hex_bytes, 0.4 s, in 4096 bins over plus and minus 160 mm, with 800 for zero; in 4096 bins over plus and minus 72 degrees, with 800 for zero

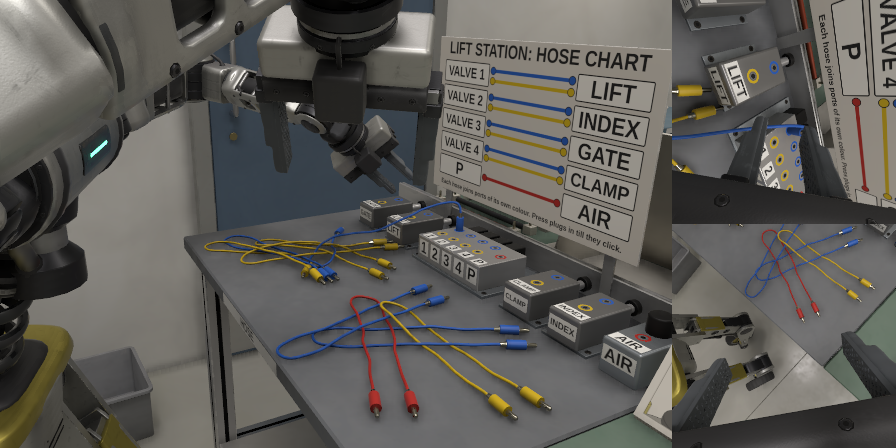R 12 112 472, 4 85 52, 99 5 -16, 100. L 113 288 1062, 67 66 35, 73 -67 -15, 30. Base. Camera 431, 0 33 94, 100 0 0

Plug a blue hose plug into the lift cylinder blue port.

8008008008008008001749456B776C8E28A5313B9B800800800
